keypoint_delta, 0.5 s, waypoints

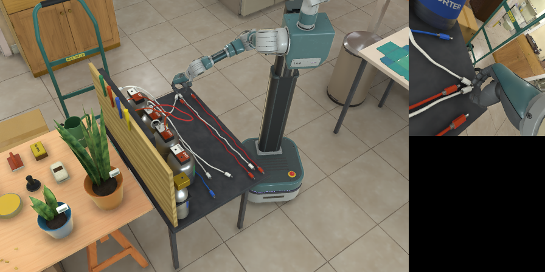R -125 1591 1656, 3 100 9, -97 1 23, 24, tips 15 27 124, 24 66 126, 6 66 125, -10 40 66, -22 39 59. Base. Camera 2334, 1 77 64, 100 -1 0

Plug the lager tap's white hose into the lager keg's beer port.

R483504481494500503506500498t500504500i500497499m500498500r500500500l500500500 B500500501
